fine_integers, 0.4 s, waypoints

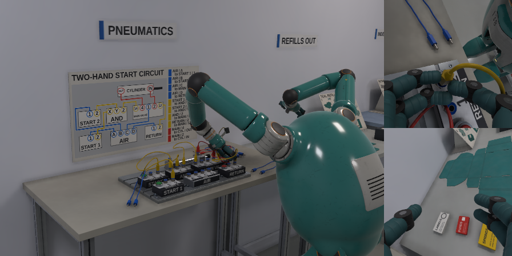R 454 -388 1075, 48 -75 -45, -87 -35 -35, 71, tips 0 -45 144, 12 43 145, -12 43 145. L 378 100 920, -46 -54 -71, -88 37 28, 0, tips 0 8 129, 12 -16 132, -12 -2 124. Base. Camera -859 1369 1489, 75 -62 -24, -63 -77 2
45360,-38830,107510,18734,-15707,14328,7065,0,-4467,14378,1151,4305,14547,-1152,4310,14533,37813,10008,92049,14166,-18962,2230,0,0,813,12877,1152,-1564,13216,-1152,-179,12428,0,0,0

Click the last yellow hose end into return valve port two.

45382,-38800,107481,18656,-15757,14364,7078,0,-4448,14378,1152,4282,14571,-1151,4356,14573,37714,10104,91246,14217,-18956,2131,0,0,-829,11543,1152,628,12014,-1151,60,12301,8,29,1
